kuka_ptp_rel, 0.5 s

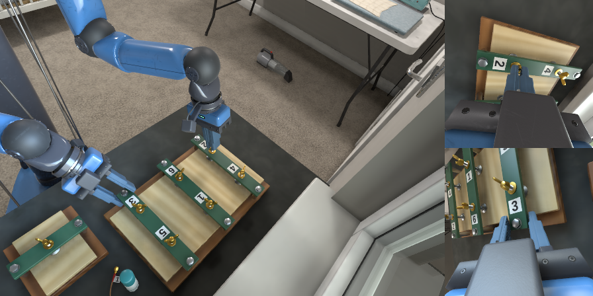R joints -37 4 90 5 -48 37, 502 123 912, 53 48 -69, 14 -86 -49, 33. L joints 20 10 100 0 -96 86, 520 371 949, 24 8 -97, 93 25 25, 5. Torso joints 776. Base. Camera 823 53 1521, -39 46 -80, 62 77 14

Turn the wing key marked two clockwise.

R: PTP_REL {A1 -0.03, A2 0.07, A3 -0.08, A4 -0.04, A5 -0.01, A6 0.04}
R: GRIP(23.6)
L: PTP_REL {A1 0.05, A2 -0.01, A3 -0.07, A4 0.05, A5 0.12, A6 -61.42}
L: GRIP(0.1)
